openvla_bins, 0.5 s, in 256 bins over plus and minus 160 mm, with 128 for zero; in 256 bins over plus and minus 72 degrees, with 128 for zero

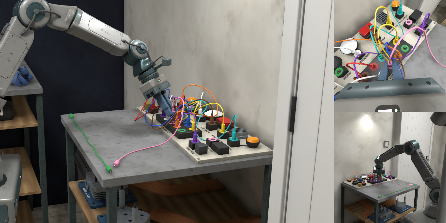R 10 1 1818, 51 86 1, -41 26 -87, 10. Base. Camera 606, 2 -96 -29

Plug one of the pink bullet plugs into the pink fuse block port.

126 128 129 128 126 127 1 128 128 128
